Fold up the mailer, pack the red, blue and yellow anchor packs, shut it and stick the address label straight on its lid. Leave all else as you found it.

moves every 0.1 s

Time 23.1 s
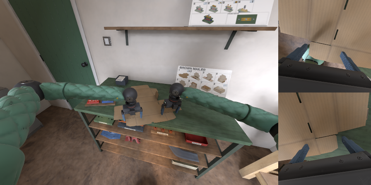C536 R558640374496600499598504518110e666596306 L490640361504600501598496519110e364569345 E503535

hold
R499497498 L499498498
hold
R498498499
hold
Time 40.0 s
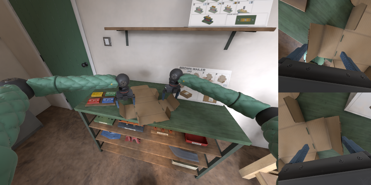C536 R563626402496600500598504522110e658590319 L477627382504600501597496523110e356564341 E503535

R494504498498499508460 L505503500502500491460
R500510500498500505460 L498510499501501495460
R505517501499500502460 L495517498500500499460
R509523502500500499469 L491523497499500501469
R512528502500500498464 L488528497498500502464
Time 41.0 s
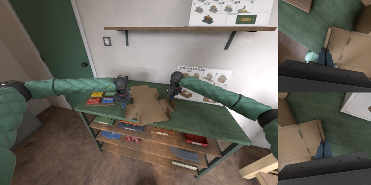C536 R569632403500600500598500522002e660591316 L472632381500600500597500522003e353566338 E503535

L500503498
hold
R500500498 L500501498500500501500
R499493496500501499500 L500494499500501502500
R498485493500502498500 L501485501500502502500
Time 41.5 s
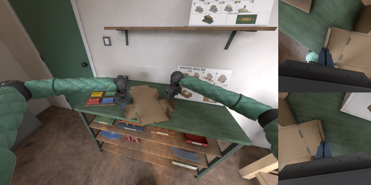C536 R569632403501600500598499522002e660591316 L472632381499600500598501522002e354565338 E503535

R496476489500504498500 L503477505500504502500
R493471486500506498500e496496506 L506472510500506502500e514485512
R487471483501508497500e493493510 L511471514500508503500
R482474483500509497500e492483514 L516473515500509503500
R478475483500509496500e492469517 L521475515500509504500
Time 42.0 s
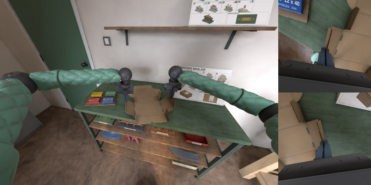C536 R563618395508600501599492509002e659584319 L476618387493600499599507509003e360557344 E503535

R475478485500508496500e488465520 L525478513500508504500
R473483487500508496500e486462521 L527483511500508504500
R471487489500507496500e481470523 L528487509500507504500
R473492492500506496500e479478522 L526492505500506504500
R477495495500504497500e480482519 L522495503500504504500
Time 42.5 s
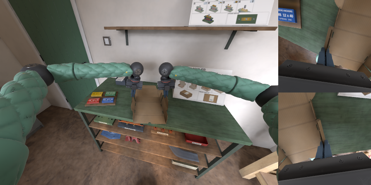C536 R550612390517599499599483496002e652567328 L490613392484599500599516496003e377552353 E503535

R486497498e487487512 L513497500
R494498498500500500500 L505499499
hold
hold
hold
R513500499501500508511 L486500499500500492511
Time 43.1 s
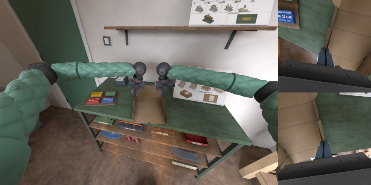C536 R548612390517598499598483495002e650562331 L492612392482598501598518495003e381550355 E503535

R526502498501500516524 L473502500500500484524
R535506497501500520500 L464507500499499480500
R533510497501500519513 L465511500499499480532
R528513498501500517500 L470513501500499482500
R521513495502500515500 L477514504499500485500
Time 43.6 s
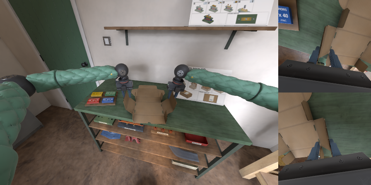C536 R563616389487599500599513495034e669570310 L477616393513599500599487496035e355561340 E503535

R509508478507501507500 L489508521493501493500
R500502459513502499500 L500502540486502501500e532503525
R494498450516502494500 L508497548484502505500e549497537
R491498448517502493500 L510497550483502506500
R481500453518502493500 L517500544483502507500
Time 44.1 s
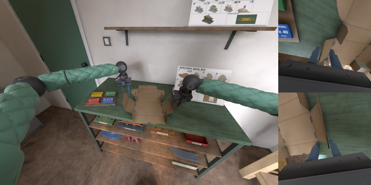C536 R563618370488597523599514496034e679571294 L476619412514596477599485497035e367564348 E503535

R471502459518502493500 L527502539482503507500
R462506465518502493500e482511528 L536506534482503507500
R460507471517502494500 L538507528483502507500
R474503483511501496500 L525504515490501505500
R489500492
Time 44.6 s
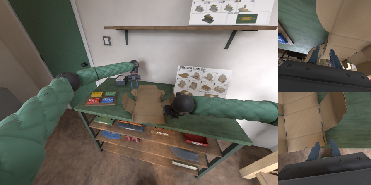C536 R547621354499587550600504495034e671576304 L492622428502586450600495496035e402566363 E503535

hold
R498498497
hold
hold
R500500501 L500500501
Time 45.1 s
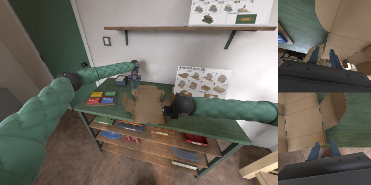C536 R547621354499586550600504495034e671577305 L492621428502587450600495496035e403566364 E503535

R499501501 L499500501
R499500500
hold
hold
hold
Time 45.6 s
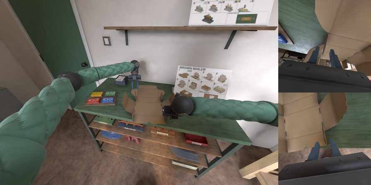C536 R547621354499586550600504496034e671577305 L492621429502587450600495496035e403566364 E503535

R499511506 L500512491
R499523512499500500496 L501523483500501500496
R499525513 L500526483
R499517510500501500488 L500517488500500500488
R499510505 L500510492
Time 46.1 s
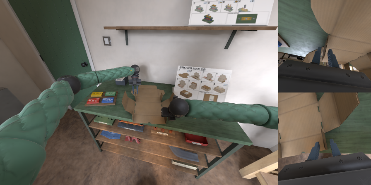C536 R547630358499587549600504495034e670581305 L492630424501587450600496495023e400571363 E503535

R499504502500500500500 L500504495
Le508501502
R500499499 L499499498
hold
R499499499500500499478 L499500499500500500478
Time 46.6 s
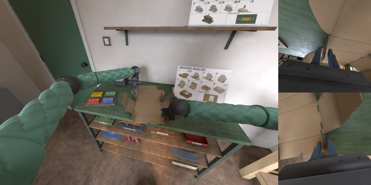C536 R548632360499587549600504495022e670582305 L492632422501587450600496495023e399571363 E503535

L499499499
R498499499500500500500
R499499499
hold
hold
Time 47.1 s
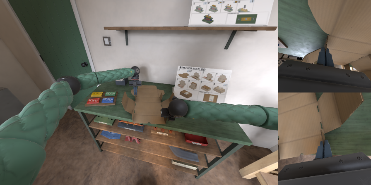C536 R547632360499587549600504495002e670582305 L492633422501587450600496495002e399571363 E503535

hold
hold
R499498498 L498497498
R499497497
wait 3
R499498501495500500500 L498497497506500500500
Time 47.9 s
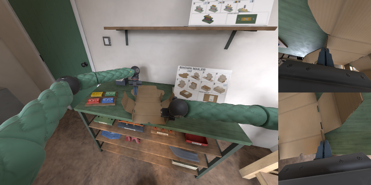C536 R547632359499587549600504495002e670582305 L492632422502586450600495495002e399571362 E503535

R499496503489500500500 L498495494512500500500
R499494505485501500500 L498493493517500499500
R500494507482501500500 L499493491519500499500
R500494508481501500500 L499493491519500499500
R500494509481501500500 L499494490519501499500
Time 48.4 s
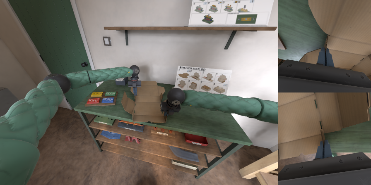C536 R548630363498597524600503495002e668578309 L492630418502597476600497495003e387566359 E503535

R500495509481501501500 L499495490519501499500
R499495510483501501500 L499495489518501499500
R499497510487502500500 L500497488518501499500e485493493
R499498512492502500500e489499513 L500498488519501499500e487495493
R499500514497502500500 L500501486519501499500
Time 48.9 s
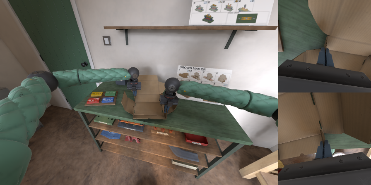C536 R548628367498600495600502495002e663576316 L492628414503599513600498495003e376560353 E503535

R498501516500502499500 L500503485518501499500
R498503517500502500500 L501505483513501500500
R498505519501502500500 L501507482509501500500
R499508521501502500500 L501510480506502500500
R499510520501502500500 L501512479506502500500
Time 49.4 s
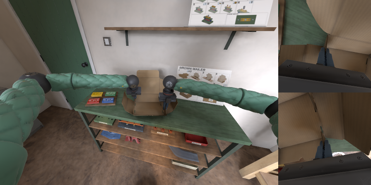C536 R548629376499600490600501496003e660577320 L492629408503592539600499496003e370561351 E503535

R499512519500503500500 L500514481506502501500
R499513517500503499500 L501515482506502501500
R499514515500502499500 L501516484505502500500
R499514512 L500516485504502500500
R498511507 L500512490
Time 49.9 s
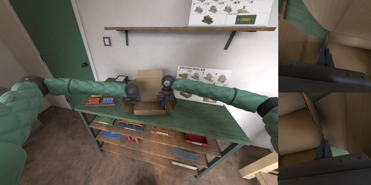C536 R549634384499599486600501495003e656579323 L491633400503585552600500495003e368565349 E503535

R498507503502502499500 L501508495499502500500
hold
hold
R498500499502502500528
R498495499502503499500
